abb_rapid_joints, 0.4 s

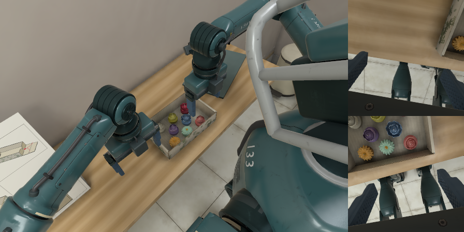R joints 105 32 -84 121 -72 95 -86, 332 -75 986, 1 0 -100, -6 -100 0, 91. L joints 101 48 -84 124 104 -98 74, 352 162 971, 0 1 -100, -6 -100 -1, 110. Torso joints 313. Base. Camera 77 243 1477, 47 -37 -80, -70 -70 -9
T_ROB_R: MoveAbsJ [105.1,31.6,-84.2,120.8,-72.4,94.7,-85.8], vmax, fine, tool0;
T_ROB_R: g_MoveTo 90.7;
T_ROB_L: MoveAbsJ [101.5,48.0,-84.2,124.0,104.3,-97.8,73.8], vmax, fine, tool0;
T_ROB_L: g_MoveTo 110.0;
Set_torso [313.4];
Set_base [0.0,0.0,0.0];

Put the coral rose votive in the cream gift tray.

T_ROB_R: MoveAbsJ [105.7,30.9,-83.6,121.0,-71.3,95.0,-84.8], vmax, fine, tool0;
T_ROB_R: g_MoveTo 110.0;
T_ROB_L: MoveAbsJ [101.5,48.0,-84.1,124.0,104.3,-97.8,73.8], vmax, fine, tool0;
